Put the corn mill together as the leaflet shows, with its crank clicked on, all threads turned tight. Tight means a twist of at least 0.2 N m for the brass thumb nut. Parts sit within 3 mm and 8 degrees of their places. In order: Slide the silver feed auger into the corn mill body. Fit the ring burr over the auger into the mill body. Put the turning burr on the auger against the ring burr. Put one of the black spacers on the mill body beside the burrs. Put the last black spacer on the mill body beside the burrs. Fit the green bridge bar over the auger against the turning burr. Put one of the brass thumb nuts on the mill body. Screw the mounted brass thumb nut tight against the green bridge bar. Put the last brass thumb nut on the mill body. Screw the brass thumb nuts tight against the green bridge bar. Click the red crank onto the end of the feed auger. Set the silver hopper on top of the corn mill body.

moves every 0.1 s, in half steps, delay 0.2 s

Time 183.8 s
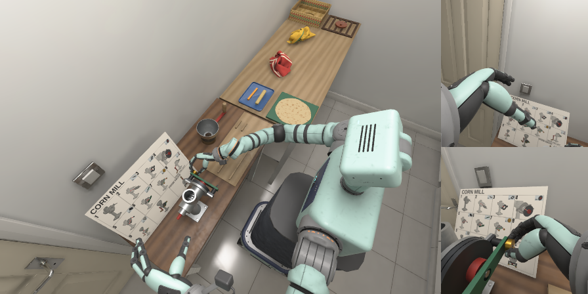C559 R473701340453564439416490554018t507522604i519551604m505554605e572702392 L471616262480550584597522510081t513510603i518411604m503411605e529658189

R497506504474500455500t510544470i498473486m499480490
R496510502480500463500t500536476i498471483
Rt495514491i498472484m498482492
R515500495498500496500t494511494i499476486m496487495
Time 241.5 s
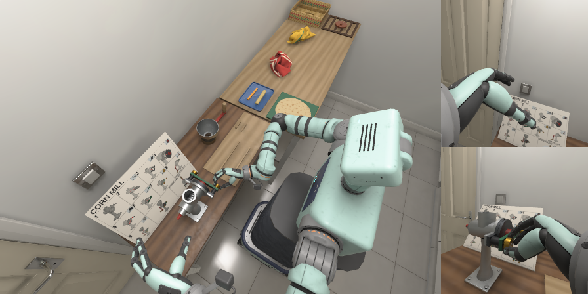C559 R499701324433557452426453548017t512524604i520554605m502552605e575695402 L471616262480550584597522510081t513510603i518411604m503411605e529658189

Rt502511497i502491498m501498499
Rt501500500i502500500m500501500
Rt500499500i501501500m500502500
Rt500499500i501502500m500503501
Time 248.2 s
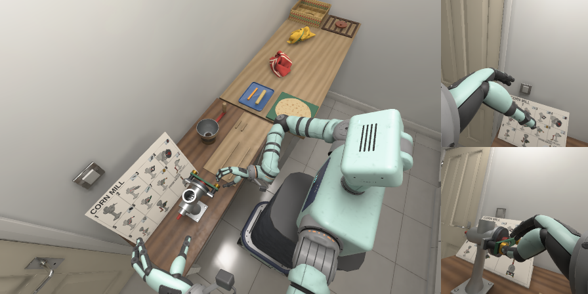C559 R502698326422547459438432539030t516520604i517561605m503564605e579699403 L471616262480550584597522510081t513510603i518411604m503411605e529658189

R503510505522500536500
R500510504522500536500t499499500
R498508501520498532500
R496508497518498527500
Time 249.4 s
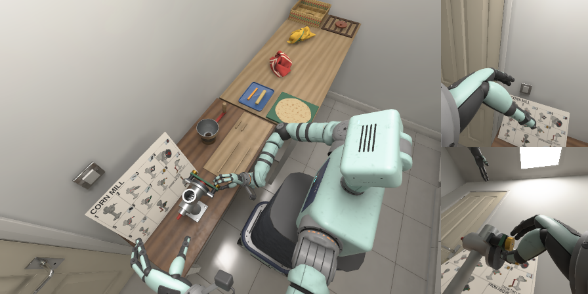C559 R498702324406516468479403513038t513514605i517565605m503565605e582707398 L471616262480550584597522510081t513510603i518411604m503411605e529658189

Rt500503500i500497500m500498500
Rt500505500i500495500m500495500
Rt500505500i500495500
Rt500505500i500494500m500495500
Rt500505500i500494500m500495500
Ri500494500m500495500
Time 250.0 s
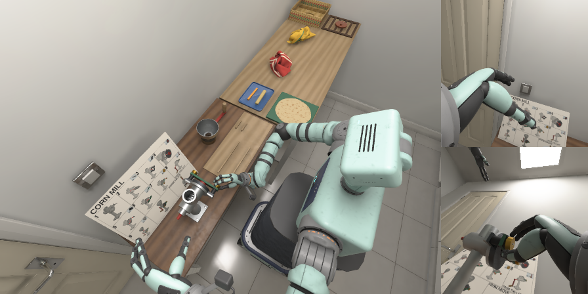C559 R498702324406516468479403513031t513518605i517561605m503561605e582707398 L471616262480550584597522510081t513510603i518411604m503411605e529658189

Rt499500500i500494500m500495500
Rt500499500i500499500m500495500
R503496501499500498500i500500499m500495500
R501496502491500486500t500502500i500498499m500499500e495494503
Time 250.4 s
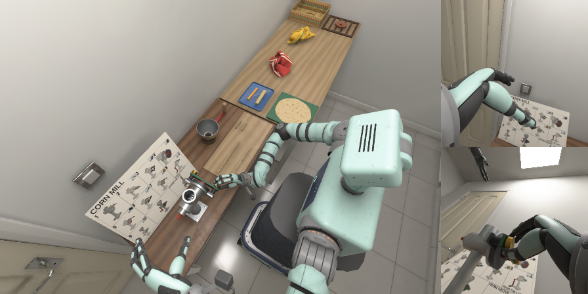C559 R498702324406516468479403513023t513520605i518556606m503556605e582707398 L471616262480550584597522510081t513510603i518411604m503411605e529658189

R501496502482500471500t501515496i500488497m500497498
R501494502475500463500t503528490i499480493m501492496
R501494502474500461500t505537483i499473489m501487494
R502494504476500460500
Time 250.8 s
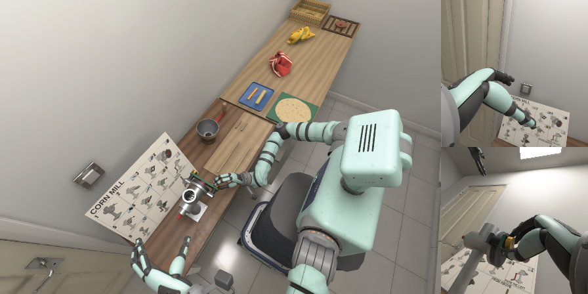C559 R498702324409524467469407520021t513521605i518555606m503554606e581706398 L471616262480550584597522510081t513510603i518411604m503411605e529658189

R504494505477500462500i499474488
R504496503486500476500t510536483
R505500502495500489500t511537482
R504500500
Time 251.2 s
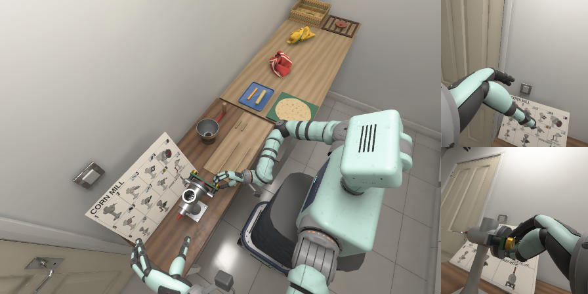C559 R497702324418542461444425535019t508522604i518554606m504552605e579704400 L471616262480550584597522510081t513510603i518411604m503411605e529658189

hold
hold
R503500501495500489500
R503498501488500479500t510536482
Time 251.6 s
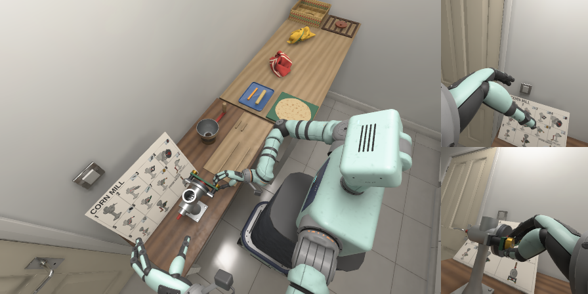C559 R498702324420544460442428537019t510522605i518554606m504553605e579703400 L471616262480550584597522510081t513510603i518411604m503411605e529658189

R501498502486500476500
R501500502486500476500
R500502500491500482500
hold
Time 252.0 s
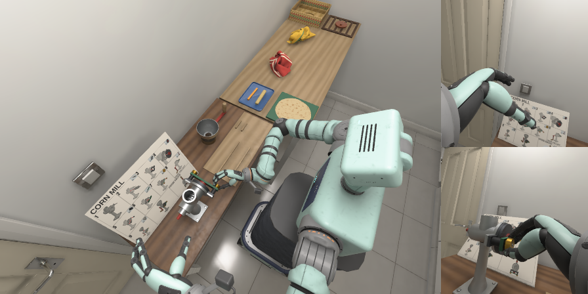C559 R498701324425549456434437542019t510522604i518554606m504554605e578701400 L471616262480550584597522510081t513510603i518411604m503411605e529658189

Rt512536482
hold
Rt510531487i498478491m500489495
Rt504512497i499492497m500496498
Rt496499500i501501500m500499500
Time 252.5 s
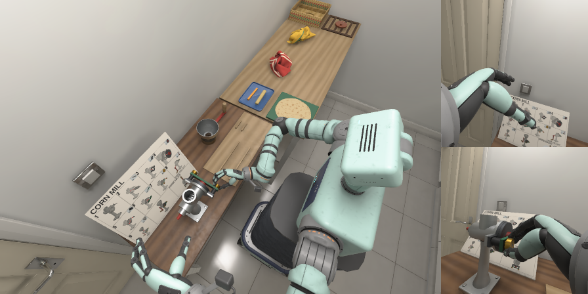C559 R498701324428552454431443544019t510522605i518554606m504554606e577700401 L471616262480550584597522510081t513510603i518411604m503411605e529658189

Rt494497500i503501500m500501500
Rt495497500i502501500
Rt497497500i501502500m500501499
Rt499495499i500504500m500504499
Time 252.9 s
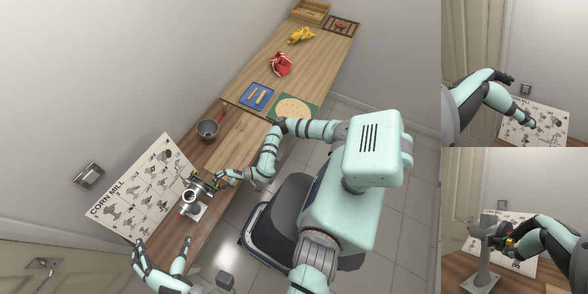C559 R498701324429553454430444544023t513521605i518556605m504556606e577699401 L471616262480550584597522510081t513510603i518411604m503411605e529658189

Rt501492500i500510500m500510499
Rt502494500i499511500m500508500
Rt502497500i499509499m500504500
Ri499504500
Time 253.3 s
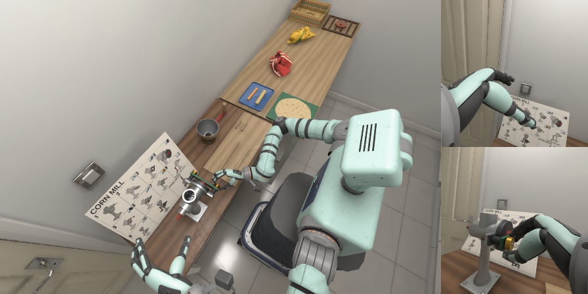C559 R498702324429553454430444544032t510516604i518561605m504561605e577700401 L471616262480550584597522510081t513510603i518411604m503411605e529658189

Rt501501500i500498500
R504496503i500496500
R506496508i500496500
R510496515501500502500
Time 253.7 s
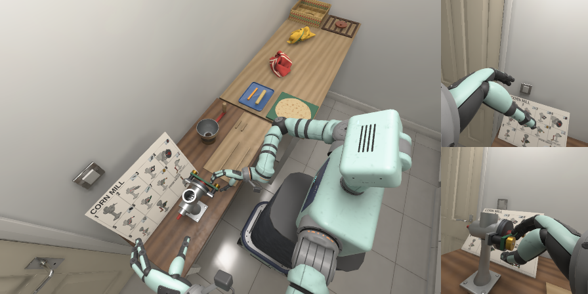C559 R498702324429554454430444544041t512513604i517569605m504565605e577700401 L471616262480550584597522510081t513510603i518411604m503411605e529658189

R506498526504500509500
R496498538512500521500
R476500543522500536500
R458500542531500550500e513514500
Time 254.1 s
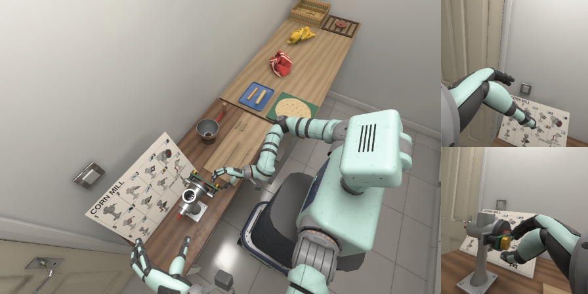C559 R498702327427552455431442543038t512514604i517565605m504565605e579700403 L471616262480550584597522510081t513510603i518411604m503411605e529658189

R447500541534502557500e504516489
R441502540535502559500e492514479
R442504532536500556500e478504473
R448504525533500550500e465492468
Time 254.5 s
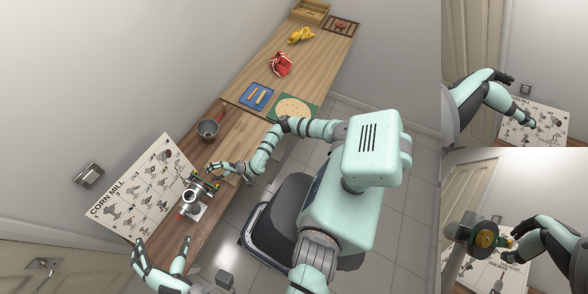C559 R489702337413533465456415528038t512514604i517565605m504565605e582702404 L471616262480550584597522510081t513510603i518411604m503411605e529658189

R460500509522498536500
R471496492512498521500
R482496486507500510500
R491496486
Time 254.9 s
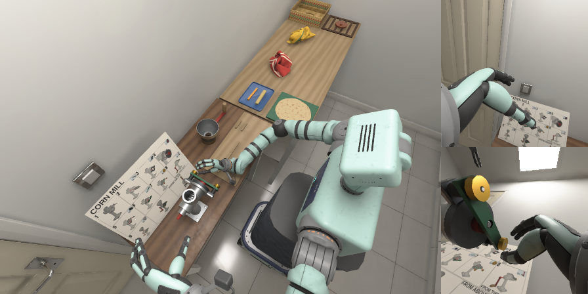C559 R477702342405508469490401507038t512514604i517565605m504565605e576701398 L471616262480550584597522510081t513510603i518411604m503411605e529658189

hold
R502496499
hold
hold
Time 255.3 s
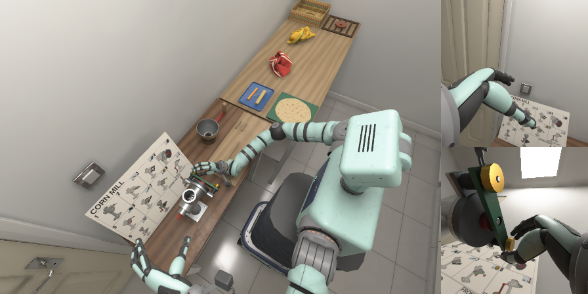C559 R474702339405505469494400504038t512514604i517565605m504565605e573701394 L471616262480550584597522510081t513510603i518411604m503411605e529658189

Rt500502500i500498500m500498500
Rt500505500i500495500m500495500
hold
R503496501t500504500i500496500m500495500
Rt500504500i500496500m500495500
Rt500504500i500496500m500495500
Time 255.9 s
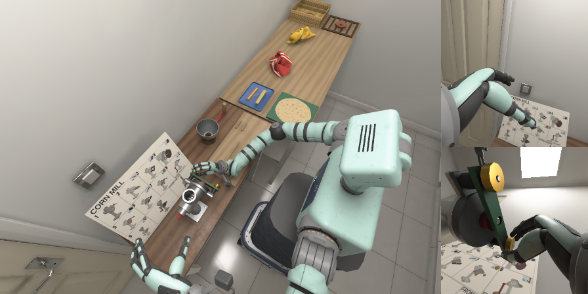C559 R474702339405505469494400504031t512517604i517561605m504561605e573701394 L471616262480550584597522510081t513510603i518411604m503411605e529658189

Rt500504500i500496500m500495500
Rt500499500i500496500m500495500
Rt500505499i500497499m500498499
Rt502519494i500489496m500494497
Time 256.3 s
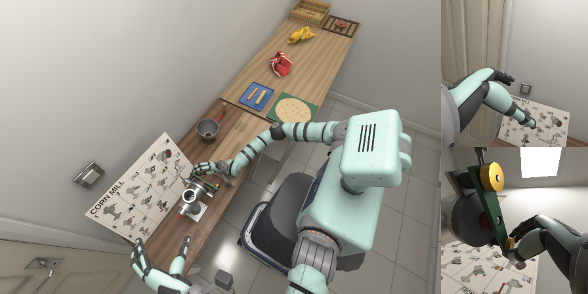C559 R474702339405505469494400504023t513520605i517557605m504555606e573701394 L471616262480550584597522510081t513510603i518411604m503411605e529658189

Rt504532487i499481493m500491495
Rt504536483i499478491m500488494
hold
Ri500478491m501488495
Rt504534484i502477491
hold
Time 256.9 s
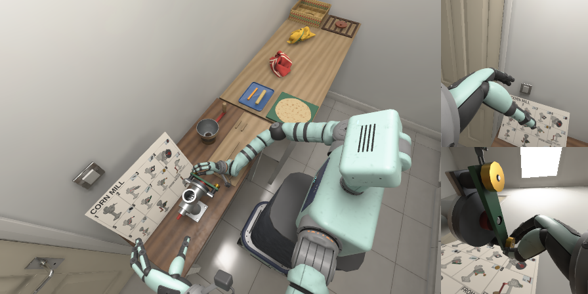C559 R473702339405505469494400504019t513523604i515555605m503554605e573701393 L471616262480550584597522510081t513510603i518411604m503411605e529658189

hold
hold
R503496501497500499500
R503494501489502486500
R504492503482502471500
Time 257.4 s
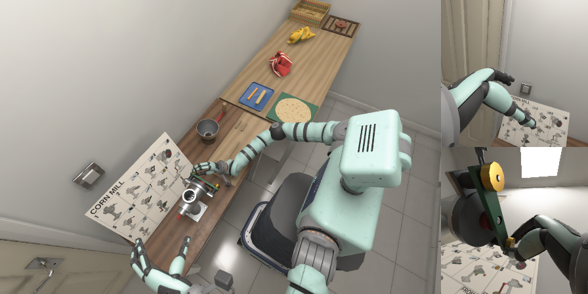C559 R473702339405505469493400504019t513523604i513555605m504554605e573701394 L471616262480550584597522510081t513510603i518411604m503411605e529658189

R502492504477500462500
R502494504474500461500e508494516
R502494504474500461500
R502494504475500463500
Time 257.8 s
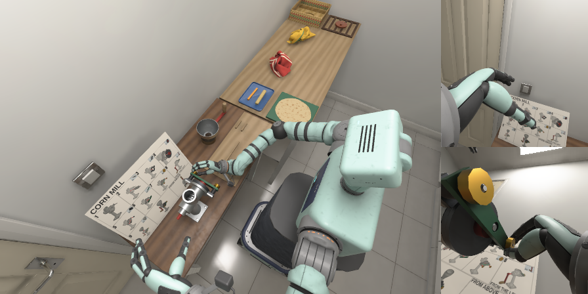C559 R473702339408521468472406517019t510522604i514554604m504553605e575702396 L471616262480550584597522510081t513510603i518411604m503411605e529658189

R504496503483500475500
hold
hold
Rm500492497
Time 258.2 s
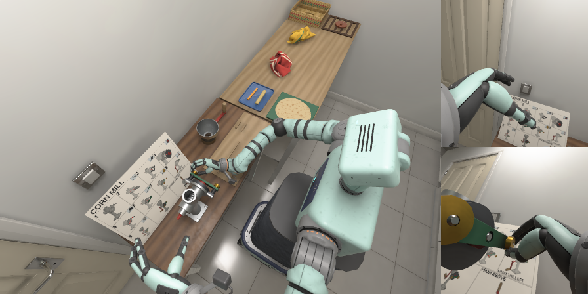C559 R472702339414535464453417530017t509523604i514553604m504552604e575700399 L470616262480550584597522510081t513510603i518411604m503411605e529658189

R511494499499498498500
R509492500493498486500
R509492500485500474500
R509492500481500469500
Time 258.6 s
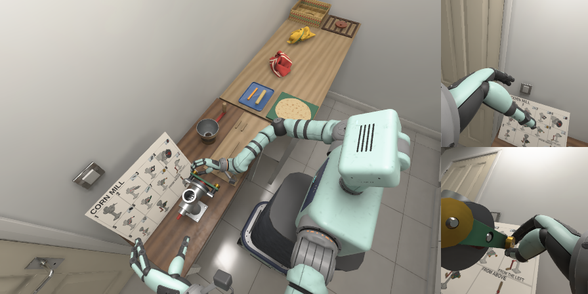C559 R473702339415537463452418531017t508523604i514554604m504552604e575699399 L470616262480550584597522510081t513510603i518411604m503411605e529658189

R509492500481500469500t510534483i503478490
R509492500488500479500
hold
hold
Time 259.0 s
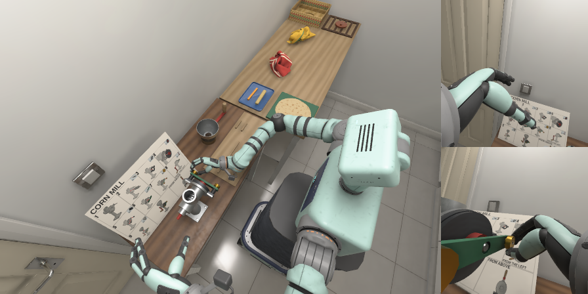C559 R472703340423548458437435541015t508525603i516554605m504550604e573694401 L470616262480550584597522510081t513510603i518411604m503411605e529658189

Rt510533484i499478491
Rt509527488i499482493m500496498
Rt503511497i501493498m500498499
Rt500499500i503500500m500500499
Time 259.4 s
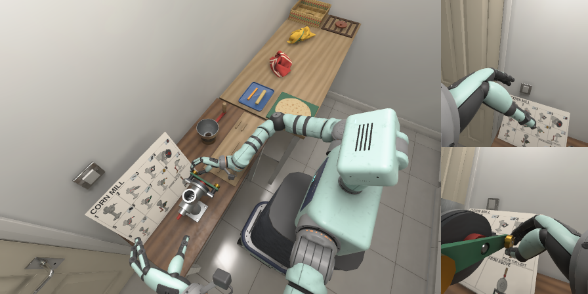C559 R472703340424549458435436542014t508525603i515554605m504550604e573693402 L470616262480550584597522510081t513510603i518411604m503411605e529658189

Rt500499500i501501500m500501500
Rt501499500i501501500m500501500
Rt501500499i500501499m500501499
Rt502496500i500504500m501503499
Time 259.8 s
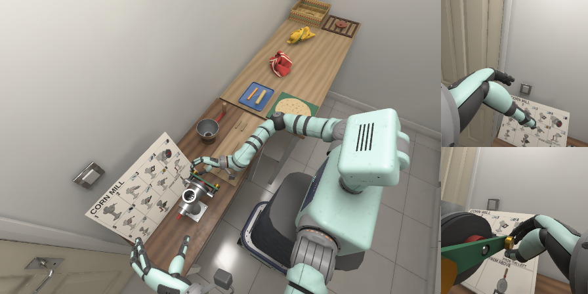C559 R473702340424549457435436542021t507521604i518557605m503553605e573692402 L471616262480550584597522510081t513510603i518411604m503411605e529658189

Rt504491500i500511500m501510499
Rt505491501i500509501m501511500
Rt503495500i500504500
Rt501500500m499502500
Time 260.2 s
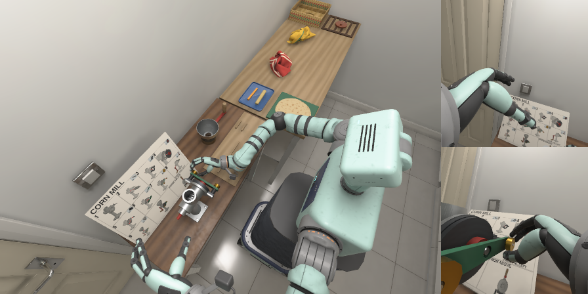C559 R474702339424549457435436541033t510516604i518563605m504560605e573692402 L471616262480550584597522510081t513510603i518411604m503411605e529658189

Rm499499500
R503498501501500502500
R503498501508500512500
R504498500516500523500
R504500500524500540500
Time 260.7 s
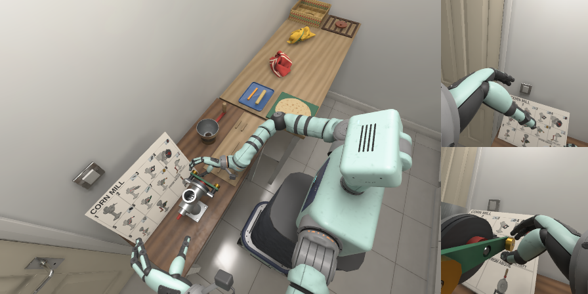C559 R473702339424549457436436541038t512514604i518565605m503565605e573692402 L471616262480550584597522510081t513510603i518411604m503411605e529658189

R506500499533500553500
R506502499538500559500e509540469
R505504497538500559500
R505504497531498550500
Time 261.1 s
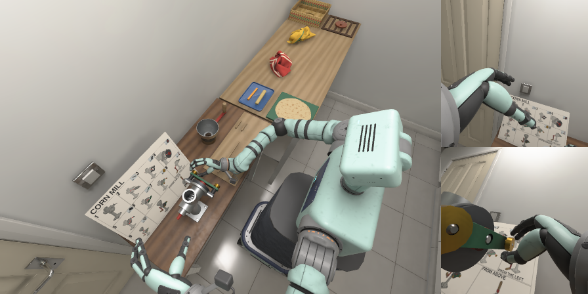C559 R473702340412533465457414528038t512514604i518565605m503565605e576701398 L471616262480550584597522510081t513510603i518411604m503411605e529658189

R505502497522498536500
R504498498512498521500
hold
hold
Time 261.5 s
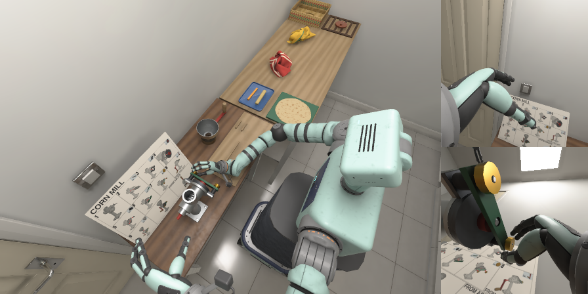C559 R474702339405507469491401506038t512514604i518565605m503565605e575703393 L471616262480550584597522510081t513510603i518411604m503411605e529658189

R504496500
Rt500497500i500503500m500503500
R508496507
R512496516
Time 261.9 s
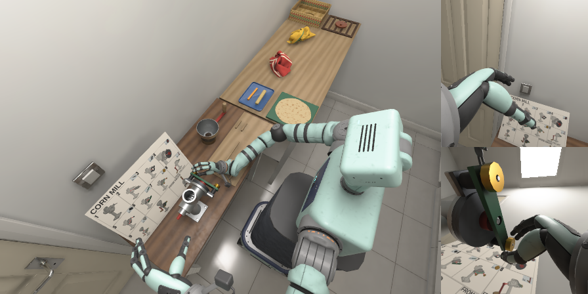C559 R474702339405505469494400504038t512514604i518565605m503565605e574703393 L471616262480550584597522510081t513510603i518411604m503411605e529658189

R520498532500500496500
R530498548499498489500e528486553
R540498568498494479500
R549500583499490467500
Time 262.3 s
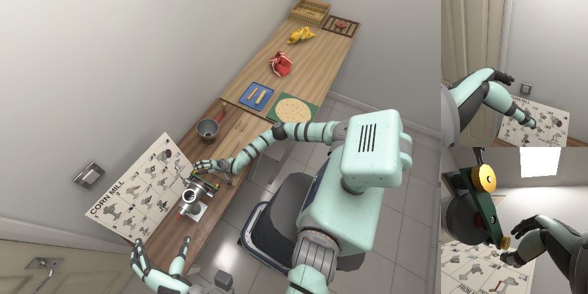C559 R476702343405506469492400504043t512512604i518568605m503567605e577703396 L471616262480550584597522510081t513510603i518411604m503411605e529658189

R554502596500486455500e567424601
R557502603499482447500e565396597
R555502604500482445500
R553504605499482443500
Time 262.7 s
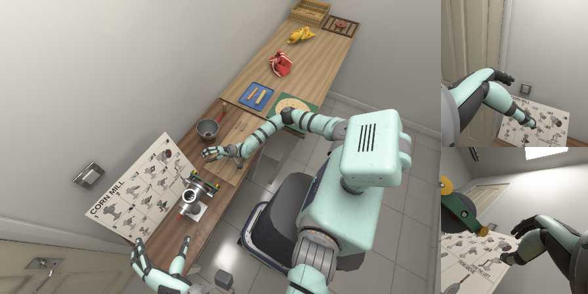C559 R486704360412529463468405503044t512511604i518568605m503568605e589693416 L471616262480550584597522510081t513510603i518411604m503411605e529658189

R548504603501486442500
R541506602504494445500
R528508600509508449500
R514506593512520452500
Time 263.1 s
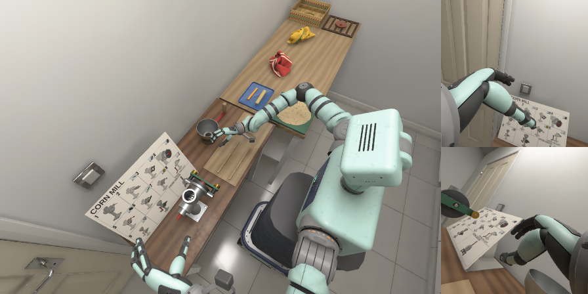C559 R498707382437561453432427497044t512511604i518568605m503568605e603669430 L471616262480550584597522510081t513510603i518411604m503411605e529658189

R504506576515524462500e512476501
R498506563516526470500e526548507
R497506562517530472500
R494508574523536469500
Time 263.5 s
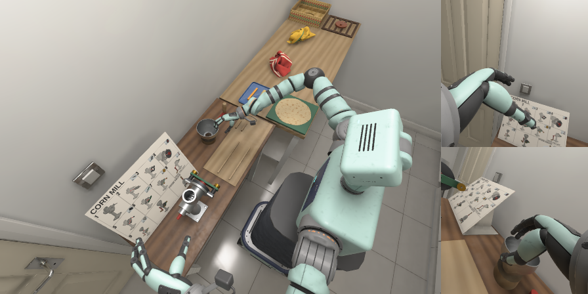C559 R502710402457583465411455501044t512511604i518568605m503568605e606654432 L471616262480550584597522510081t513510603i518411604m503411605e529658189

R490510580525540465500
R488510581527542465500
R486512580529542464500
R486514580526540463500
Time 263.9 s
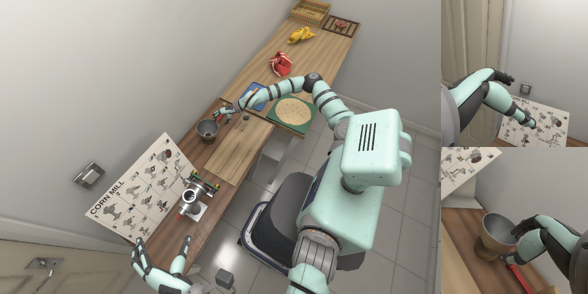C559 R501713419473595487405476520044t512511604i518568605m503568605e606660432 L471616262480550584597522510081t513510603i518411604m503411605e529658189

R489518579525538465500
R495530567522532472500
R498540555518524478500
R502548537513514485500
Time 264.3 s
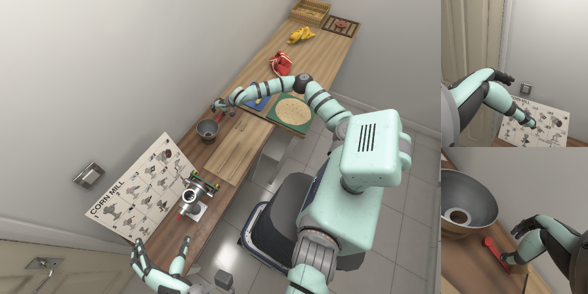C559 R499717437499599510411495546044t512511604i518568605m503568605e593658427 L471616262480550584597522510081t513510603i518411604m503411605e529658189

R507550523507506492500
R508540512
R505526506
R504512503
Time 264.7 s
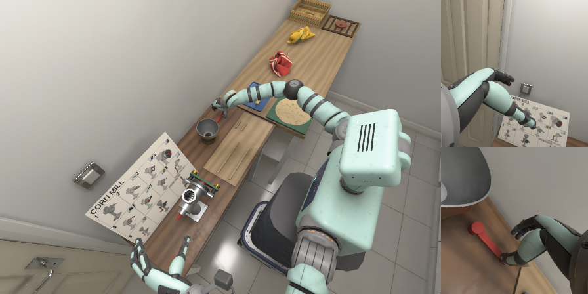C559 R499727447513598518417501556044t512511604i518568605m503568605e585663423 L471616262480550584597522510081t513510603i518411604m503411605e529658189

hold
hold
hold
hold
R506520504t501506500i500494500m500495500
